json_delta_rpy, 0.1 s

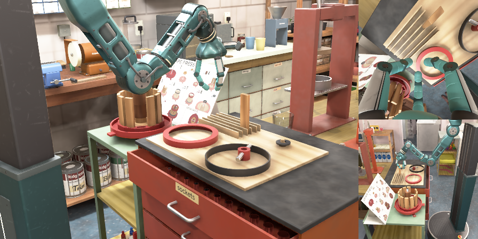R 524 -131 164, 1 -8 -100, -100 -4 -1, 30, tips 0 -23 153, 20 12 152, -20 12 152. Base. Camera -541 -871 481, 73 61 -32, 63 -77 -4

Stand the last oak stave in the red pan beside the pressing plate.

{"arm": {"position": {"x": 3.7, "y": -21.0, "z": 0.3}, "rotation": {"roll": -0.7, "pitch": 0.4, "yaw": -3.2}}}
